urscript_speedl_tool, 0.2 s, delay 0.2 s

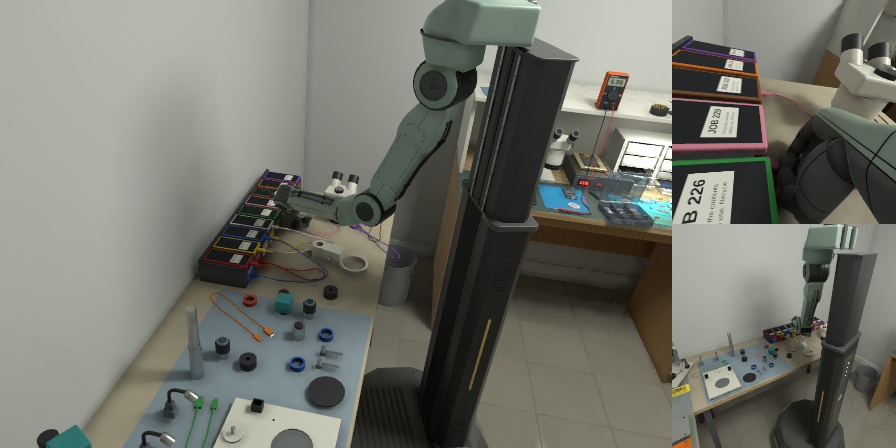R -105 987 1598, -26 94 22, 65 0 76, 0, tips 22 49 128, 24 68 131, 8 52 85, -13 48 75. Base. Camera 1745, 3 52 86, 100 -6 0

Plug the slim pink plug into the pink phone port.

speedl(in_tool([0.013, -0.002, -0.031, 0.00, 0.00, 0.00]), a=5)
rq_move(255)
set_thumb([0.000, 0.000, 0.000])
set_index([0.000, 0.000, 0.000])
set_middle([0.000, 0.000, -0.018])
set_ring([0.000, 0.005, -0.006])
set_base([0.000, 0.000, 0.00])
